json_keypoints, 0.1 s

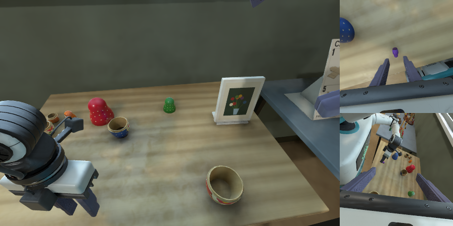R 270 -146 410, 25 74 -62, 94 -4 34, 128. L 275 170 46, -11 3 -99, -23 -97 0, 44. Base. Head -11 45. Camera 150 -15 452, 70 -13 -71, -18 -98 0
{"right": {"points": [239.3, -234.9, 484.5, 200.2, -142.9, 385.1, 339.3, -148.8, 435.1]}, "left": {"points": [287.9, 166.7, 165.1, 267.8, 138.5, 45.8, 282.7, 200.8, 45.8]}, "base": [0.0, 0.0, 0.000], "head": [-0.184, 0.784]}

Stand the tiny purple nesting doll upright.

{"right": {"points": [239.4, -234.8, 484.8, 200.3, -142.7, 385.4, 339.5, -148.6, 435.4]}, "left": {"points": [287.9, 166.7, 148.1, 267.8, 138.5, 28.9, 282.7, 200.8, 28.8]}, "base": [-0.2, 0.0, 0.000]}
